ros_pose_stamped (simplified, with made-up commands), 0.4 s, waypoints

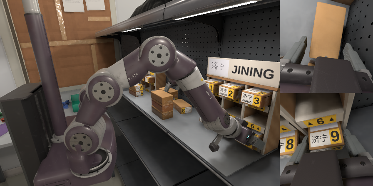R 630 -243 50, 80 14 -58, 16 -99 -1, 82. L 583 306 90, -12 55 -83, 98 21 0, 91. Base. Camera 126 -643 423, 23 92 -31, 96 -26 -6
right_pose: {position: {x: 0.6297, y: -0.2431, z: 0.0497}, orientation: {x: -0.887, y: -0.070, z: -0.455, w: 0.042}}
right_gripper: {position: 0.0821}
left_pose: {position: {x: 0.5831, y: 0.3065, z: 0.0897}, orientation: {x: -0.600, y: -0.744, z: -0.185, w: 0.228}}
left_gripper: {position: 0.0908}
base: {forward: 0.0000, left: 0.0000, turn_left: 0.000}

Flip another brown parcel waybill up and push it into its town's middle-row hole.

right_pose: {position: {x: 0.6298, y: -0.2433, z: 0.0496}, orientation: {x: -0.886, y: -0.070, z: -0.456, w: 0.041}}
left_pose: {position: {x: 0.5793, y: 0.3230, z: 0.0649}, orientation: {x: -0.600, y: -0.745, z: -0.185, w: 0.228}}
base: {forward: -0.0001, left: 0.0001, turn_left: 0.000}
